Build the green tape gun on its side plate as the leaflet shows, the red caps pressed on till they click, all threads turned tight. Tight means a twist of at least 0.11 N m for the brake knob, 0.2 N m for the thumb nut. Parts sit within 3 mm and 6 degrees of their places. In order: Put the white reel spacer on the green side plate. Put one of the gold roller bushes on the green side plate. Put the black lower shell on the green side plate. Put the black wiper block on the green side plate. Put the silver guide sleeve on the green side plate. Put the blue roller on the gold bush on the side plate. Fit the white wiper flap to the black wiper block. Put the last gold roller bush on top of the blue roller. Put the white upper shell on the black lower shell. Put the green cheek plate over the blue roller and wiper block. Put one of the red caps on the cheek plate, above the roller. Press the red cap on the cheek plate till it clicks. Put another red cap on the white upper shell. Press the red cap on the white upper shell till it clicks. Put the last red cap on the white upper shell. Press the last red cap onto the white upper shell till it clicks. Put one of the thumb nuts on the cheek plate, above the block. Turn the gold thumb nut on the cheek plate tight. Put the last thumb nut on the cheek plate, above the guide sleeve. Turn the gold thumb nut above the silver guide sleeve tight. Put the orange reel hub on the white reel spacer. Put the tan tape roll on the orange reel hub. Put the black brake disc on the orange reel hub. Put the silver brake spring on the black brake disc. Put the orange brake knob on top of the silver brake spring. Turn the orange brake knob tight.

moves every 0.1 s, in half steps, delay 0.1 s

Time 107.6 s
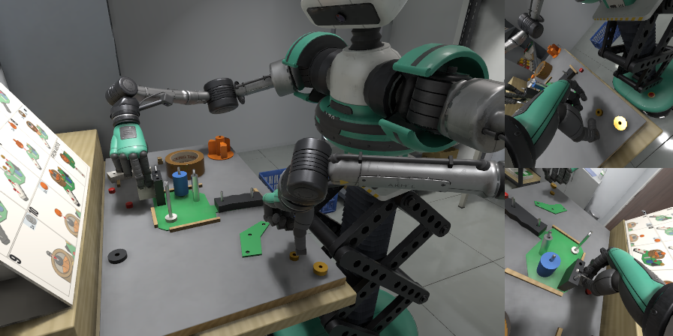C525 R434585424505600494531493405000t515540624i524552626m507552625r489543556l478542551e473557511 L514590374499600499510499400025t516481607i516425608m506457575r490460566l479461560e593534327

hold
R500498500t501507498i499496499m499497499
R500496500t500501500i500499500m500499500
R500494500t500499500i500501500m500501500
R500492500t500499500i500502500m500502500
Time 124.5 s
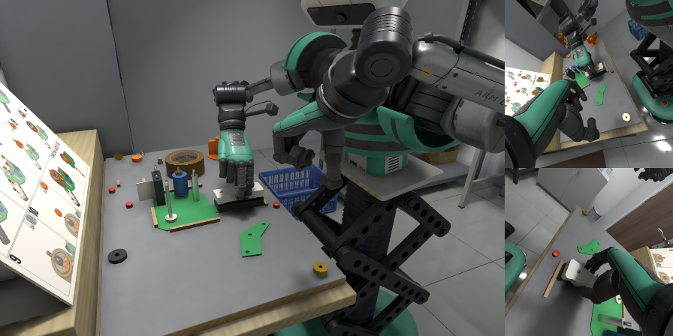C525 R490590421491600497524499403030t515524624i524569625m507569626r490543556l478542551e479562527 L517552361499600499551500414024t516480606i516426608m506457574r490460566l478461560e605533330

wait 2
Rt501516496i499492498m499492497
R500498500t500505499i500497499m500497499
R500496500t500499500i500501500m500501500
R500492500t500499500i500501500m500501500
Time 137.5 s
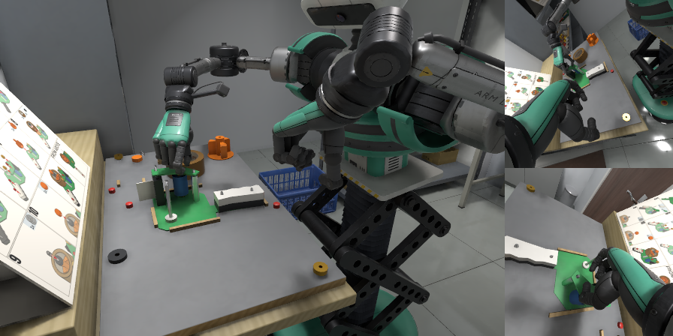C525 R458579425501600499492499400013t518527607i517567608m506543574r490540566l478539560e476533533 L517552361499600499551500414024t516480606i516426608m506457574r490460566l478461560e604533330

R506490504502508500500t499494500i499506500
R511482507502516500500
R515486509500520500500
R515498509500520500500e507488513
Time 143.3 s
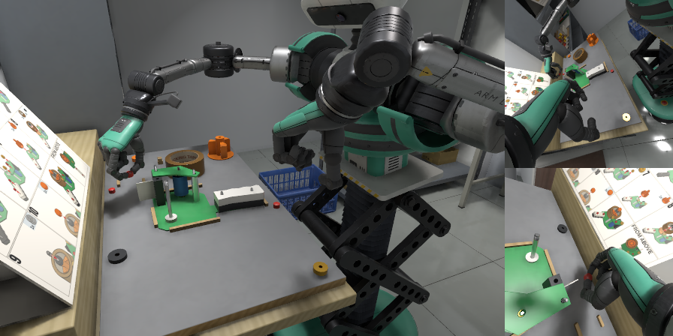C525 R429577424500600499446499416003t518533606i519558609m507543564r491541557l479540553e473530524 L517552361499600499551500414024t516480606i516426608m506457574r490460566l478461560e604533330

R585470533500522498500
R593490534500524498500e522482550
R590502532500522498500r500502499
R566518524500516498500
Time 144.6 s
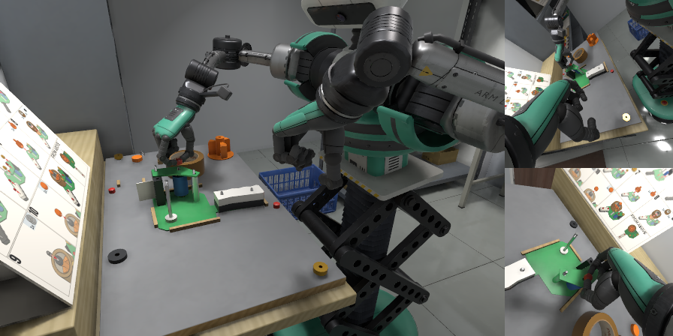C525 R452579433501600499430500429004t518533606i518558608m507544563r490543556l478541551e478528536 L517552362499600499551500414024t516480606i516426608m506457574r490460566l478461560e605533330

R500512500
R500510500
R500510500
R500508500
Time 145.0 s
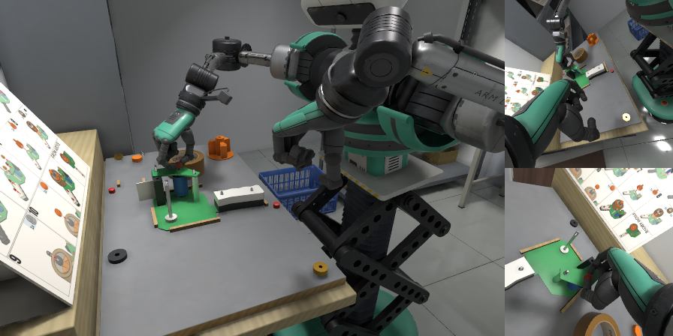C525 R452581433500600499430499429004t518533606i518558608m507544563r490543556l478541551e478529536 L517552362499600499551500414024t516480606i516426608m506457574r490460566l478461560e605533330

R500506500
hold
hold
hold
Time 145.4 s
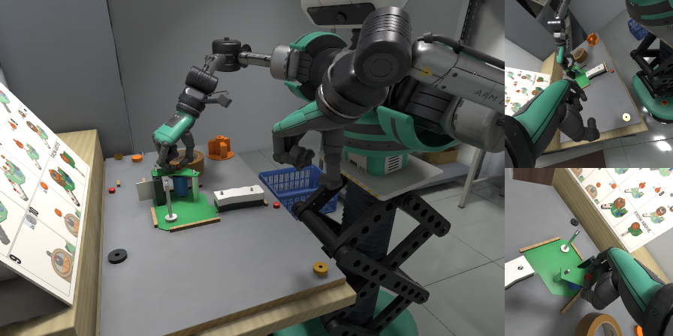C525 R452582432500600499430500429004t518533606i518558608m507544563r490543556l478541551e478529536 L517552362499600499551500414024t516480606i516426608m506457574r490460566l478461560e605533330

Rt500502499i501495498
R502498500t501500500i500499500
R502496500t500499500i500501500
R500496500t500498500i500501500
R500494500t500497499i500502499
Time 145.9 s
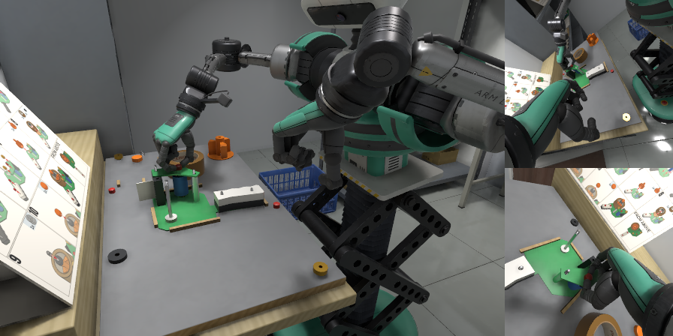C525 R452582433500600499430500429005t518532607i518559609m507544563r490543556l478541551e478529536 L517552362499600499551500414024t516480606i516426608m506457574r490460566l478461560e605533330

R500492500t500497500i500502499
R500484502t499494500i499508499m500499504r500498504l500500502
R500478502t499497500i499506499m500498507r500499503l500499503
R500480500t499499500m500498507r500498507l501498506
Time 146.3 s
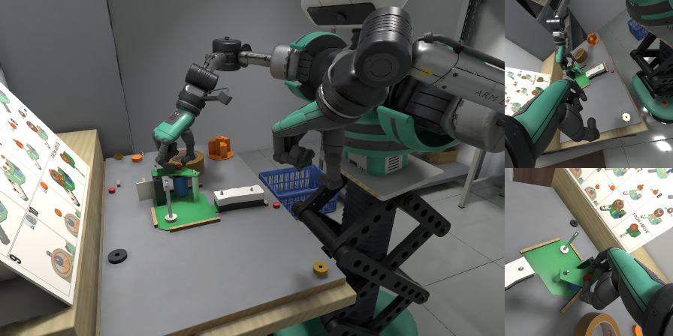C525 R452580433500600499430500429011t518528607i518563608m507544563r490543556l478541551e478529536 L517552361499600499551500414024t516480606i516426608m506457574r490460566l478461560e605533330

R500488498m500500506r500500504l500499504
R497496494m500501505r500500504
R491500489r500500502l500500502
R487502485r500500502
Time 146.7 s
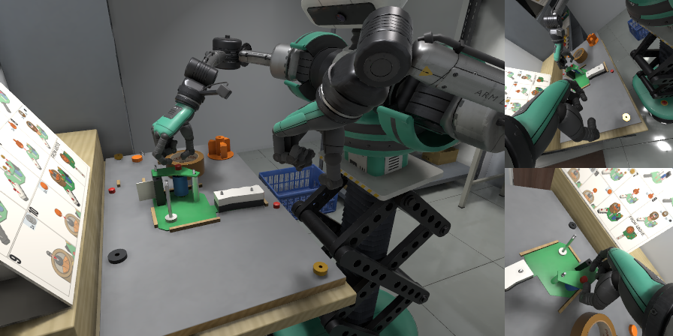C525 R452577432500600499430500429013t517527607i517567607m507543572r490541563l478540556e478528536 L517552362499600499551500414024t516480606i516426608m506457574r490460566l478461560e605533330

R489502485
R493506491r500500502l500500502
R498508498r500499501
R502510502r500499501l501500501
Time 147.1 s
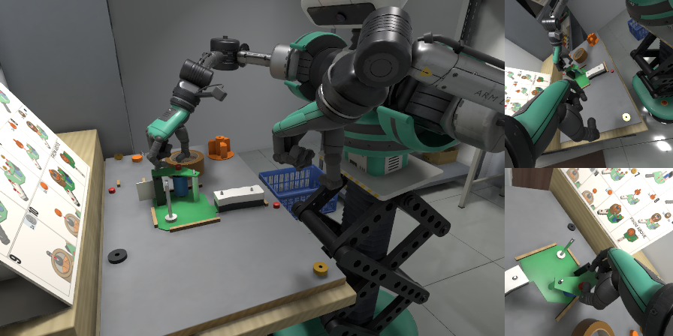C525 R449579429500600499430500429013t517527607i517567607m507543574r490541565l478539559e476528533 L517552361499600499551500414024t516480606i516426608m506457574r490460566l478461560e605533330

R502510502e500500500
R500514500e500498500
R500516500
R500518500
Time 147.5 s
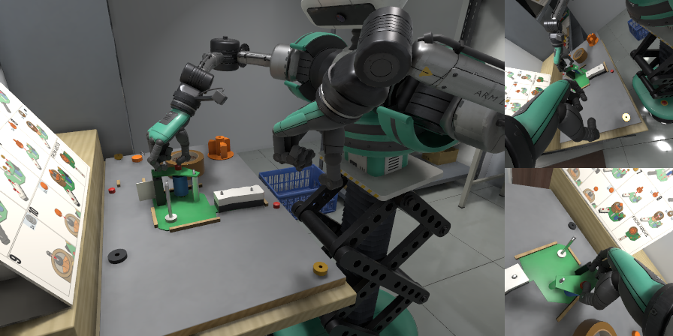C525 R450580430500600499430499429013t517527606i517567607m507543574r490540566l479539559e476528533 L517552362499600499551500414024t516480606i516426608m506457574r490460566l478461560e605533330

R498522500
hold
R496520500
Rt501499503
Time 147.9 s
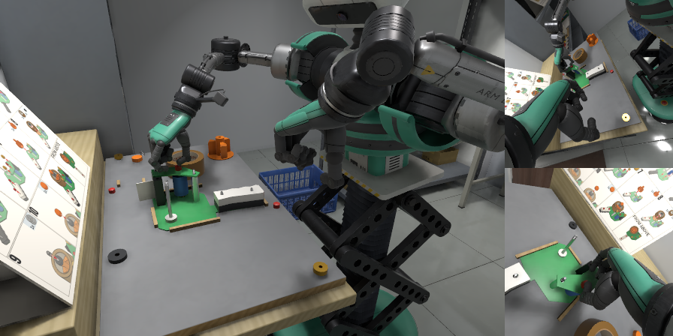C525 R450581430500600499430499429012t517528604i517567607m507543574r490540566l479539559e476528533 L518552362499600499551500414024t516480606i516426608m506457574r490460566l478461560e605533330

Rt501499504
R496516498
R496504498t501498505
R496490498
R498482500
R500480500
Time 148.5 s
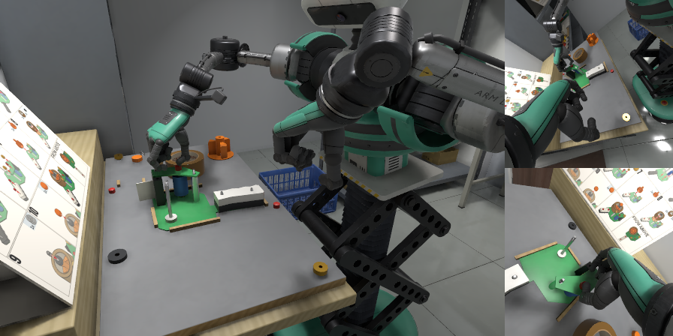C525 R449579429500600500430500429014t518526609i517567607m507543574r490540566l479539559e476528533 L517553361499600499551500414024t516480606i516426608m506457574r490460566l478461560e605533330

R502484502t500501498
hold
R500498500
hold
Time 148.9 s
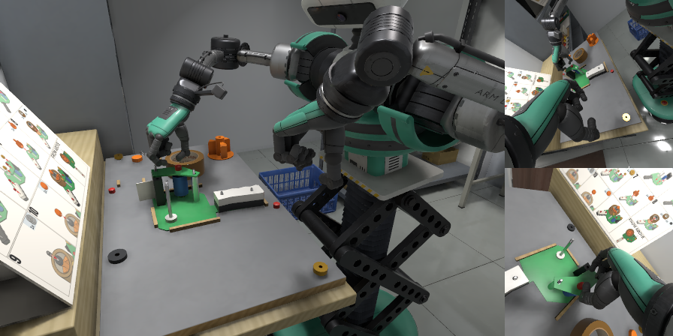C525 R450577430500600499430500429013t518527607i517567607m507543574r490540566l479539559e476527533 L517552362499600499551500414024t516480606i516426608m506457574r490460566l478461560e605533330

hold
hold
R492494519t500499499i500501500 L499510516500512500500
R482486541500502500500 L497524534500526500500
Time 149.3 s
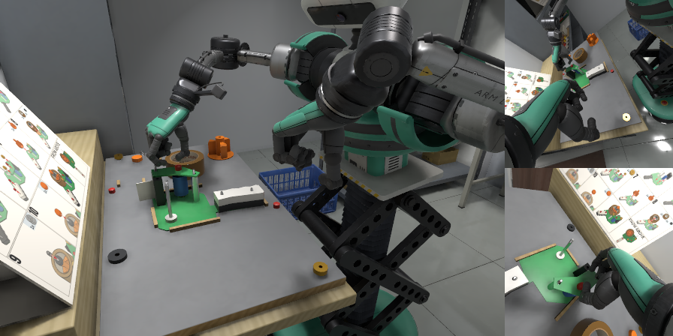C525 R449577430500600499430500429013t518527607i517567607m507543574r490540566l479539559e476527533 L517553362499600499550500413024t516480606i516426608m506457574r490460566l478461560e605533330

R472480564t499499500 L493538556500540500500
R465476579500502500500 L490546571500550500500
R462474587500502500500e541496564 L489552581500558500500e433478486
R462472587500504500500 L491556584502560500500e421476489
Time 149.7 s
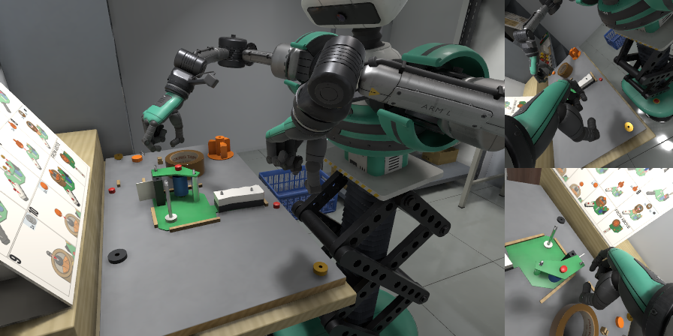C525 R442572446500600499429499430014t517526606i517568607m507543574r490540566l479539559e484527546 L515563377499600499514499401024t516480606i516426608m506457574r490460566l478461560e593529327

R462472587 L491556582502562500500e410476494
R465474583 L491556584502562500500e398478501
R472488566500502498500 L489556583500560500500
R480504544 L489556583500560500500
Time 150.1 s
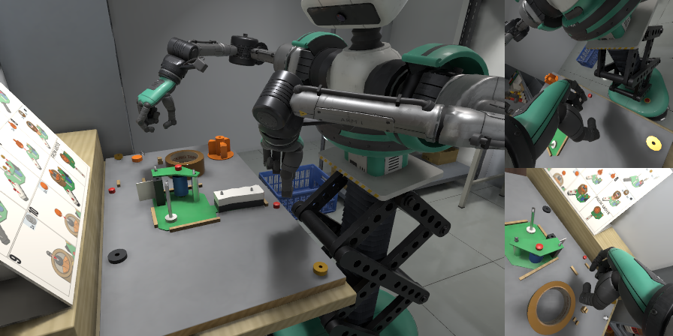C525 R435567463500600498428499431014t517526606i517568607m507543574r490540566l479539559e492528556 L513575395499600499469499405024t516480606i516426608m506457574r490460566l478461560e571524328

R488506523502502500500 L491556584502562500500
L491556584502560502500e380502544
L491556580502558502500e385506554
L492556574502554500500
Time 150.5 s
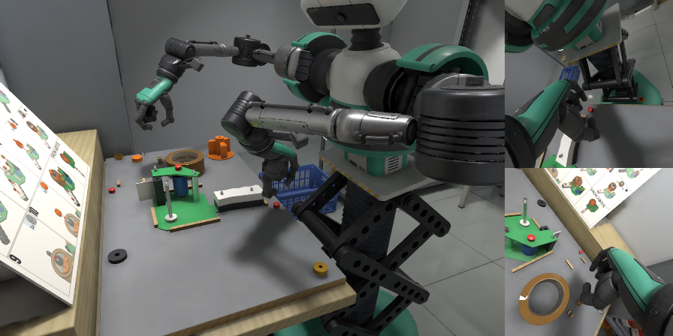C525 R433568466500600499427499432014t517526606i517568607m507543574r490540566l479539559e493529557 L511586410499600500434499424024t516480606i516426608m506457574r490460566l478461560e551525334

R502500500 L494552552500536500500
L498546526500518502500
L501528508
L502510500502502502500
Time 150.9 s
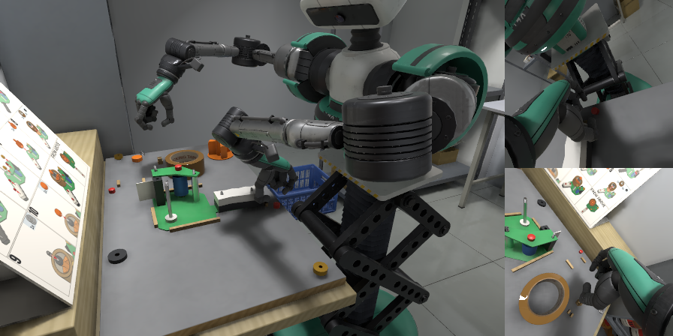C525 R433568466500600499427499432014t517526606i517568607m506543574r490540566l479539559e493529557 L509597420500600500419500442024t516480606i516426608m506457574r490460566l478461560e534530344

hold
R500500500 L500498500500500500500
L498500500t500497500i500503500
L498510498t501491500i501509500
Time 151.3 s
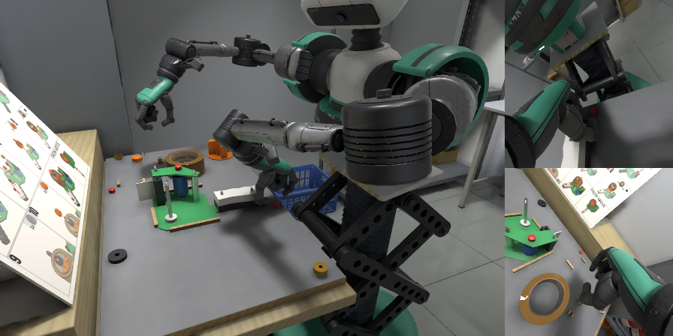C525 R433568466500600499427499432014t517526606i517568607m507543574r490540566l479539559e493529557 L509597420499600500418500442024t516480606i516426608m506457574r490460566l478461560e535530343

L500520496t501488500i501512500
L500522498500498500500i502512500e498504502
L500518500t501494500i501505500
L500508500t500497500i501505500
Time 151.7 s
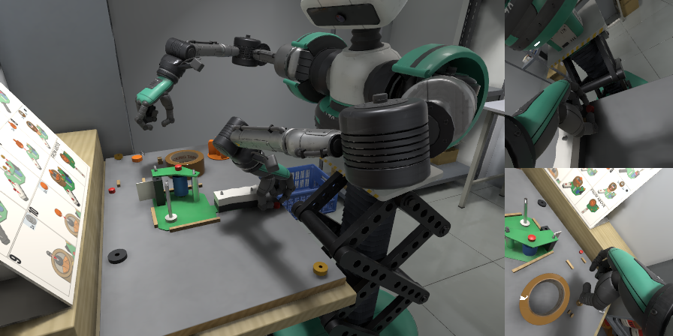C525 R433568466500600499427499432014t517526606i517568607m507543574r490540566l479539559e493529557 L509601419500600500419500442006t517469607i518438608m506457574r490460566l478461560e534531344

Lt500501500i500501499
Lt499506499i500504498m500500499r500500499l500500499
Lt500502498i501506497m500500497r500500497l501500497
Lt500498498i501507497
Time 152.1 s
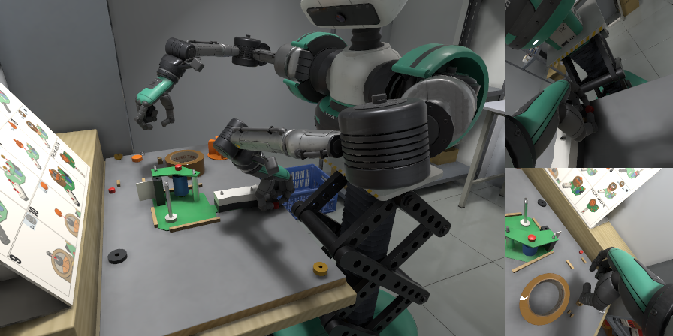C525 R433568466500600499427499432014t517526606i517568607m506543574r490540566l479539559e493529557 L509602419499600500419500442007t517471606i518442607m506457573r490460565l479461559e534531344

Lt501494498i502508497m500500497r500500497l501499497
Lt501494498i501507498m500500497r500500497l501499497
L500496500t500495498i501509497m500500497
L500474500m500500497r500500497l500500498
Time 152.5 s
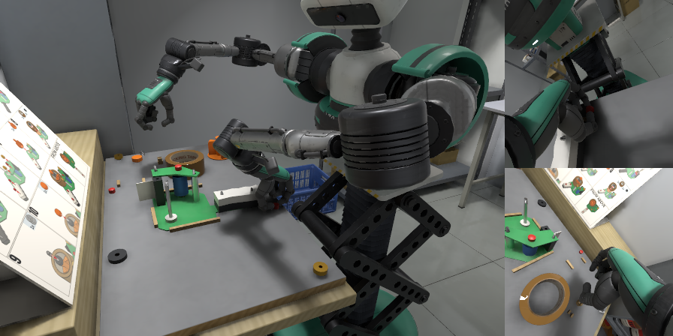C525 R433568466500600499427499432014t517526606i517568607m507543574r490540566l479539559e493529557 L509602419499600500419500442003t518468606i518442608m506457569r490460561l479460555e534531344

L496448502500496500500m500500497r500500497l500500498
L484430505500486500500m500500497l500500498e508468497
L471426508500476500500e506466501
L453448510500460500500i502510494m500499497r500499498l500499498e506476499
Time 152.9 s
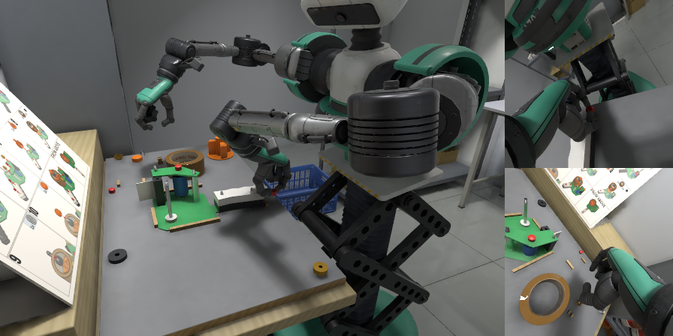C525 R433568466500600499427499432014t517526606i517568607m507543574r490540566l479539559e493529557 L507590420499600500423499436003t518468607i518442609m507457566r490460559l479460553e536527343

L443478513500450500500e500490502
L447502510500456500500
L461514507500468500500m500499499r499499499l500499499
L482514504500482500500
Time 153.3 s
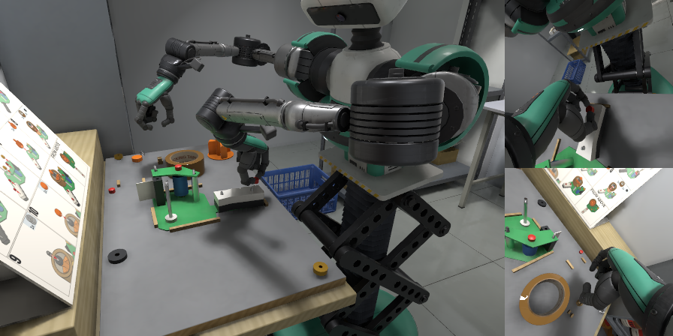C525 R433568466500600499427499432014t517526606i517568607m506543574r490540566l479539559e493529557 L496586422499600500446499416004t518468607i518442609m507456563r491459557l479459551e536524343

hold
L500500500r500498499
hold
L500500500
L502506500502500502500
